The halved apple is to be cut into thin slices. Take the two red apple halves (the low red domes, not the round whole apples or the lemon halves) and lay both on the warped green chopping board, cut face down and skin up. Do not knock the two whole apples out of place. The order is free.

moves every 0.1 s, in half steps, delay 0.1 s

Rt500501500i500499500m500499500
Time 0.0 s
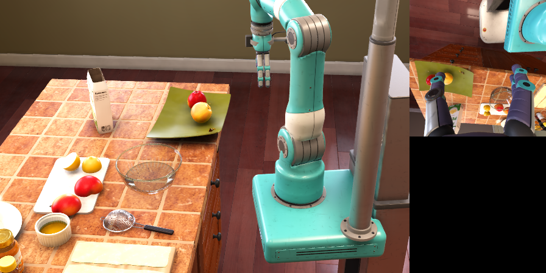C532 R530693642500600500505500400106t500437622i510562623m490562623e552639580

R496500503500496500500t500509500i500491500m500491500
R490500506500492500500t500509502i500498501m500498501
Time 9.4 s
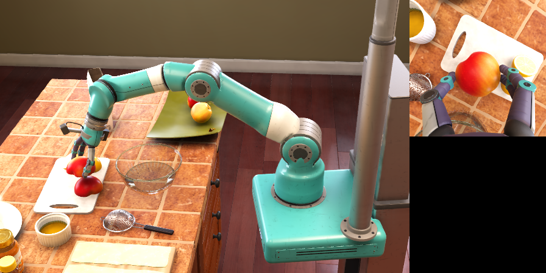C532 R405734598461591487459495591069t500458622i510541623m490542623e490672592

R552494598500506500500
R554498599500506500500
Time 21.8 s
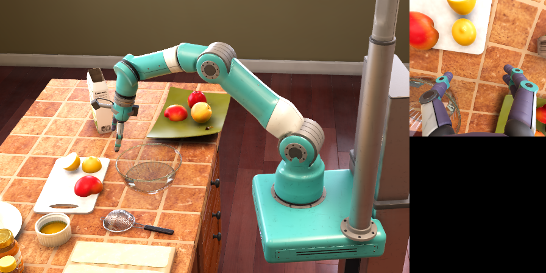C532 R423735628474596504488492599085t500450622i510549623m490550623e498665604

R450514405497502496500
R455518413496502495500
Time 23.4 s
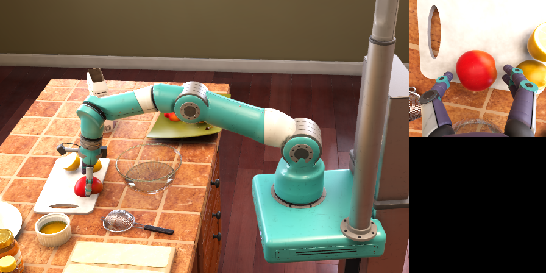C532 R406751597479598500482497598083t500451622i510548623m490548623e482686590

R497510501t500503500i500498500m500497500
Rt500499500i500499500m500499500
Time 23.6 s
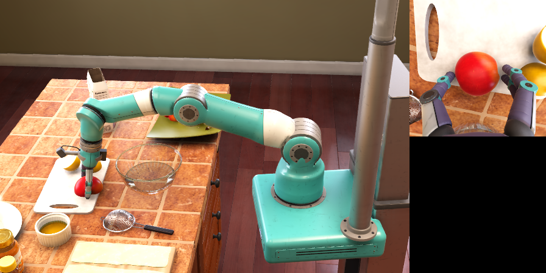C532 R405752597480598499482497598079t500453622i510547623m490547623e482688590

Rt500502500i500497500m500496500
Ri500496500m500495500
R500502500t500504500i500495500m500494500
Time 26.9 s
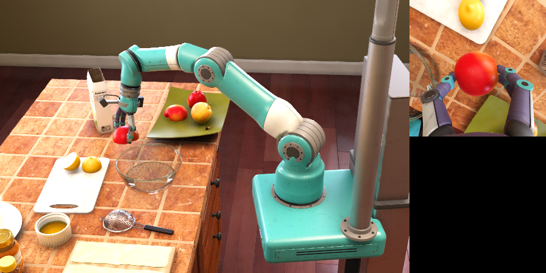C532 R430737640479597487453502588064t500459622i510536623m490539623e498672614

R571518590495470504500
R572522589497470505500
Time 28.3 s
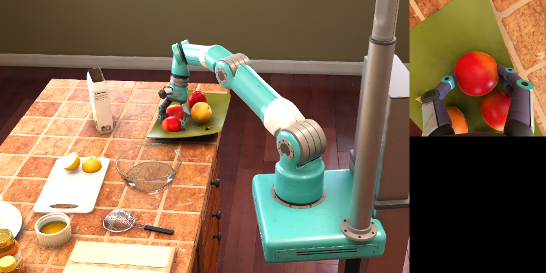C532 R462752677480594472417500556064t500459622i510536623m490539623e511689639

Rt500509500i500493500m500492500
R498498499t500503500i500498500m500498500
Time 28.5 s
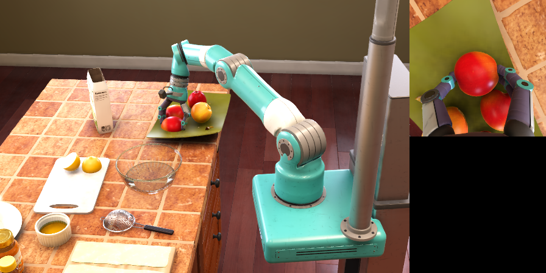C532 R462752677480594472417500556064t500459622i510535623m490539623e511689639

Rt500499500i500501500m500501500
R500494500t500498500i500502500m500502500
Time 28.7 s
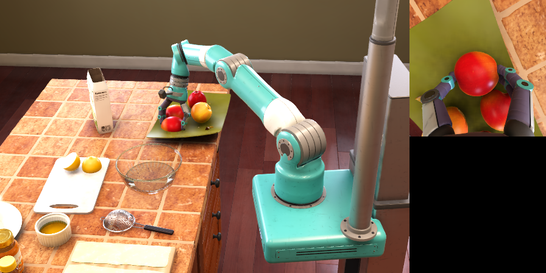C532 R462752677480594472417500556065t500458622i510536623m490539623e511689639

R502484501t500497500i500503500m500503500
R503470499t500496500i500505500m500504500
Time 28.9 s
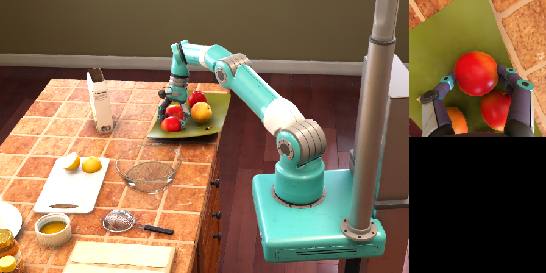C532 R462751677480594472417500556068t500456622i510537623m490540623e511689639

R505452498t500492500i500512500m500509500
R511434497t500499500i500506500m500503500
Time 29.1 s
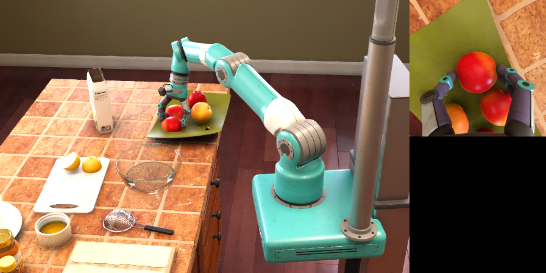C532 R462749677480594472417499556072t500455622i510539623m490542623e511688639

R518418496t500493500i500511500m500508500
R522410494t500491500i500510500m500509500
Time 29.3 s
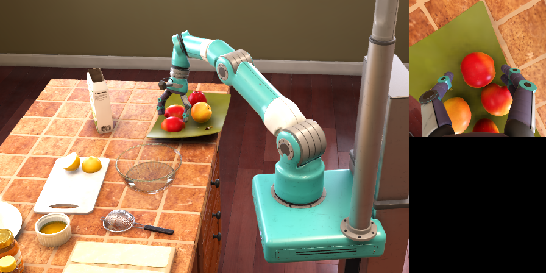C532 R463742676480594472417499556081t500451622i510546624m490547623e512685638

R519412495t500492500
R516420495i500504499
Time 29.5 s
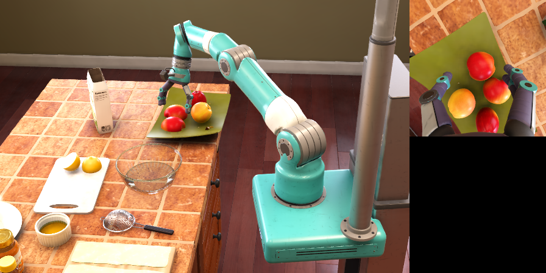C532 R465733676480594472417499556090t500447622i510552624m490551623e514681637

R514440496
R511458497
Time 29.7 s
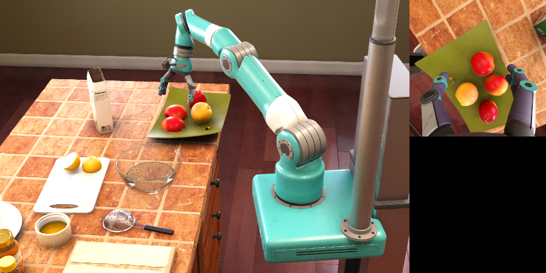C532 R467724675480594472418499557098t500443622i510555624m490555623e514679637

R504478497
hold
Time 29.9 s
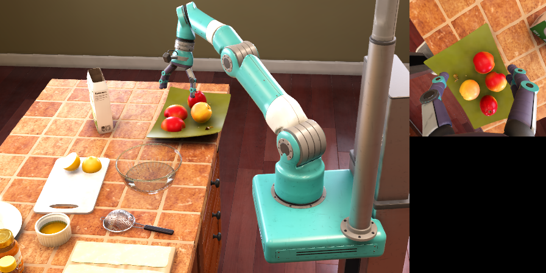C532 R468720675480594472418499557098t500443622i510555623m490555623e515679637

Rt500501500
hold
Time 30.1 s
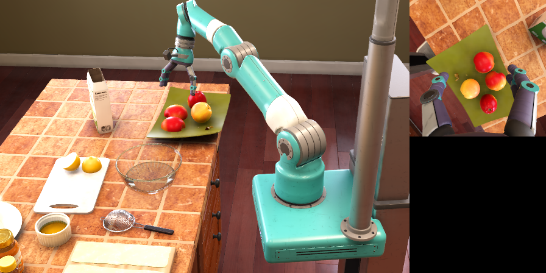C532 R468719675480594472418499557098t500443622i510555623m490555623e515679637

hold
hold
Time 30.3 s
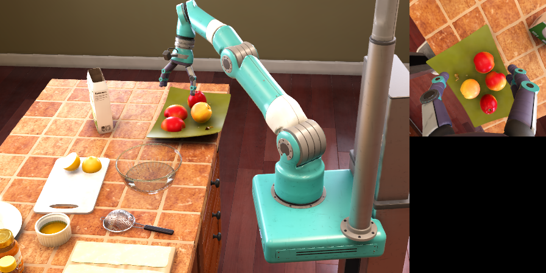C532 R468719675480594472417499556098t500443622i510555623m490555623e515680637

hold
hold
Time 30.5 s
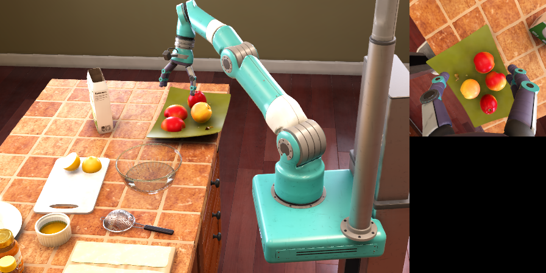C532 R468719675480594472417499556098t500444622i510555623m490555623e515680637

hold
hold
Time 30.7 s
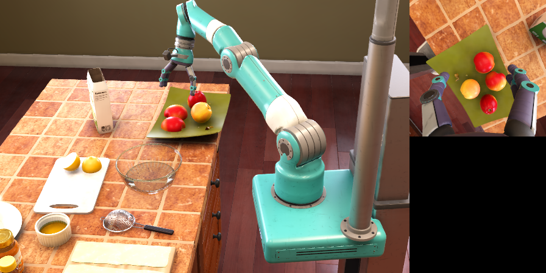C532 R468719675480594472417499556098t500444622i510555623m490555623e515680637

hold
hold
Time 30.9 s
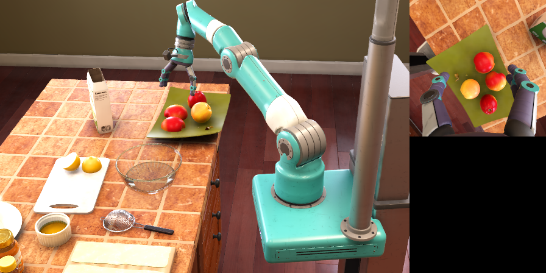C532 R468719675480594472417499556098t500444622i510555623m490555623e515680637

done
